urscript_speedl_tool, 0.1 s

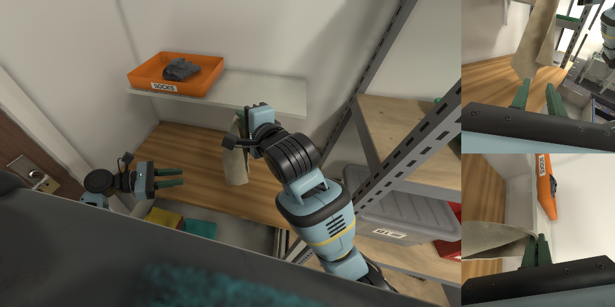R 28 286 399, -36 23 90, -9 -97 21, 3. L -164 480 345, 95 19 25, 25 1 -97, 30. Base. Head 15 47. Camera 1443, 0 73 68, 100 0 0

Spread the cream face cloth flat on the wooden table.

speedl(in_tool([0.056, 0.008, 0.046, -0.01, 0.65, -0.15]), a=5) # right
rq_move(246) # right
speedl(in_tool([0.000, 0.000, 0.000, 0.00, 0.00, 0.00]), a=5) # left
rq_move(185) # left
set_base([0.000, 0.000, 0.00])
set_head([0.00, 0.00])
